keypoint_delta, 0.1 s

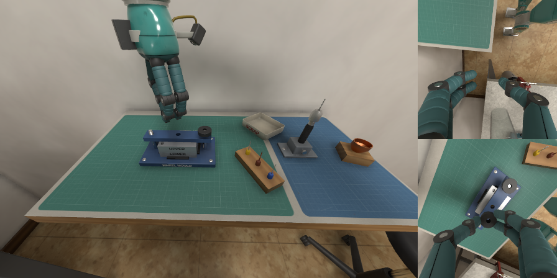R -80 131 244, -1 100 -2, 58 -1 -82, 19, tips 0 -18 145, 12 19 146, -12 18 146. L -338 110 103, 0 100 0, 2 0 -100, 38, tips 0 28 145, 12 -27 147, -12 -27 147. Base. Head 0 40. Camera 241, 0 64 76, 100 0 0

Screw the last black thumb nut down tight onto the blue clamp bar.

R460507488505500486493501515t500512495i500490497m500491497 L500500500500500495499500504t500500500i500500500m500500500 B500500500
